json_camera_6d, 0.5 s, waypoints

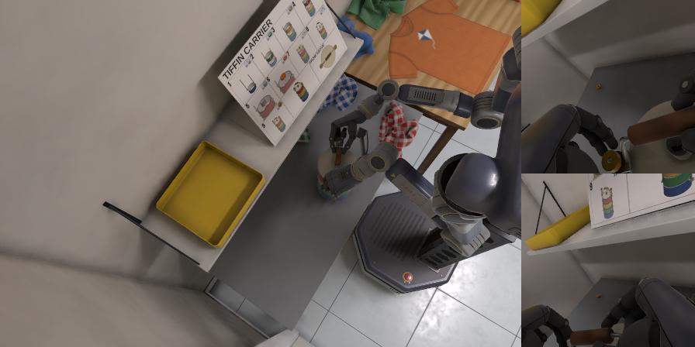R 254 -77 1261, -16 98 14, -96 -19 20, 6, tips 16 32 124, 15 61 125, 7 45 63, -10 43 56, -22 42 51. L 249 36 1269, 14 34 93, 97 -22 -6, 27, tips 15 -26 124, 23 -68 125, 6 -68 125, -10 -40 65, -21 -40 58. Base. Camera 1484, -13 -34 -93
{"right": {"position": [0.254, -0.077, 1.261], "rotation": [-0.216, 0.100, -0.971, -0.963, -0.186, 0.195], "gripper": 0.006, "thumb": [0.016, 0.032, 0.124], "index": [0.015, 0.061, 0.125], "middle": [0.007, 0.045, 0.063], "ring": [-0.010, 0.043, 0.056], "little": [-0.022, 0.042, 0.051]}, "left": {"position": [0.249, 0.036, 1.269], "rotation": [-0.188, -0.915, 0.357, 0.972, -0.224, -0.064], "gripper": 0.027, "thumb": [0.015, -0.026, 0.124], "index": [0.023, -0.068, 0.125], "middle": [0.006, -0.068, 0.125], "ring": [-0.010, -0.040, 0.065], "little": [-0.021, -0.040, 0.058]}, "base": [0.000, 0.000, 0.000]}

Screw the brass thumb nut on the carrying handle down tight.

{"right": {"position": [0.253, -0.077, 1.261], "rotation": [-0.217, 0.100, -0.971, -0.963, -0.185, 0.196], "gripper": 0.000, "thumb": [0.017, 0.039, 0.123], "index": [0.016, 0.056, 0.124], "middle": [0.007, 0.045, 0.066], "ring": [-0.010, 0.042, 0.059], "little": [-0.022, 0.040, 0.054]}, "left": {"position": [0.248, 0.036, 1.269], "rotation": [-0.606, -0.718, 0.342, 0.785, -0.610, 0.110], "gripper": 0.027, "thumb": [0.015, -0.026, 0.124], "index": [0.023, -0.068, 0.125], "middle": [0.006, -0.068, 0.125], "ring": [-0.010, -0.041, 0.066], "little": [-0.021, -0.040, 0.059]}, "base": [0.000, 0.000, 0.000]}
